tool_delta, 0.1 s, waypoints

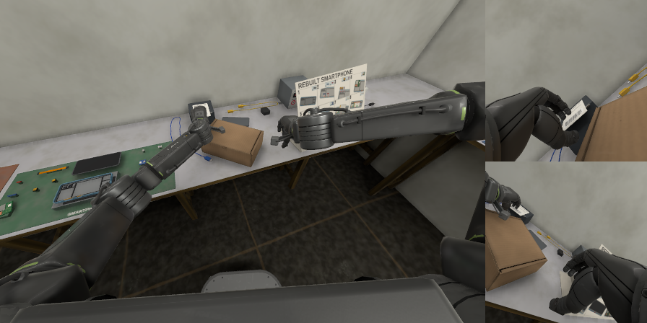R 132 367 400, -2 97 26, -5 -26 96, 49, tips 13 9 105, 17 71 105, 4 71 105, -10 72 102, -23 73 92. L -175 448 615, -14 77 63, 18 64 -75, 28, tips 12 -19 104, 18 -60 105, 3 -60 105, -11 -60 102, -23 -62 92. Base. Camera 540, 0 78 63, 100 0 0

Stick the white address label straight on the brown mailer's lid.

R500500500500500500501t500500500i500501500m500500500l500500500 L503496509504496496501t500500500i500500500m499501500r500501500l500500500 B500499500
